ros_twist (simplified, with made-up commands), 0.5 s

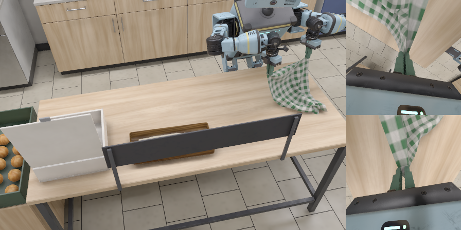R 484 -117 204, 10 3 -99, 95 29 11, 8. L 396 173 200, 10 3 -99, -95 -29 -11, 2. Base. Camera 1804 -965 1386, -69 14 -71, 23 97 -3

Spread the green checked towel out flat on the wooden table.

right_twist: {linear: {x: 0.014, y: -0.052, z: 0.150}, angular: {x: 0.04, y: -0.24, z: -0.24}}
right_gripper: {position: 0.005}
left_twist: {linear: {x: 0.105, y: -0.033, z: 0.149}, angular: {x: 0.03, y: -0.22, z: -0.25}}
left_gripper: {position: 0.000}
cmd_vel: {linear: {x: 0.000, y: 0.000}, angular: {z: 0.000}}
